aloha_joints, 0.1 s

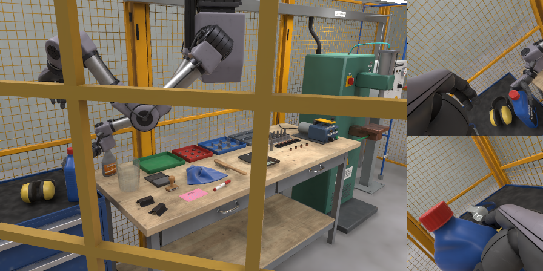R joints 27 -5 46 78 -43 -20, 608 5 193, 4 93 -36, 100 -4 1, 56, tips 16 10 124, 24 81 126, 5 81 125, -14 81 122, -35 79 109. L joints 41 7 106 45 -112 -31, 576 196 517, 9 -7 -99, -53 84 -11, 49, tips 15 -15 124, 23 -78 125, 5 -79 125, -11 -40 66, -27 -38 59. Torso joints 790. Base. Camera 240 1313 731, -14 -94 -30, -99 15 1
[0.723, 0.116, 1.849, 0.782, -1.959, -0.535, 0.51, 0.015, -0.015, 0.124, 0.023, -0.078, 0.125, 0.005, -0.079, 0.125, -0.011, -0.040, 0.066, -0.027, -0.038, 0.059, 0.479, -0.093, 0.809, 1.367, -0.750, -0.346, 0.59, 0.016, 0.010, 0.124, 0.024, 0.081, 0.126, 0.005, 0.081, 0.125, -0.014, 0.081, 0.122, -0.035, 0.079, 0.109, 0.790, 0.000, 0.000, 0.000]

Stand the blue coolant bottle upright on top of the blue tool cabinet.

[0.723, 0.116, 1.850, 0.782, -1.959, -0.535, 0.51, 0.015, -0.015, 0.124, 0.023, -0.078, 0.125, 0.005, -0.079, 0.125, -0.012, -0.040, 0.065, -0.027, -0.038, 0.059, 0.456, -0.084, 0.868, 1.334, -0.765, -0.296, 0.71, 0.016, 0.003, 0.123, 0.025, 0.089, 0.126, 0.005, 0.089, 0.125, -0.015, 0.089, 0.122, -0.036, 0.085, 0.109, 0.790, 0.000, 0.000, 0.000]
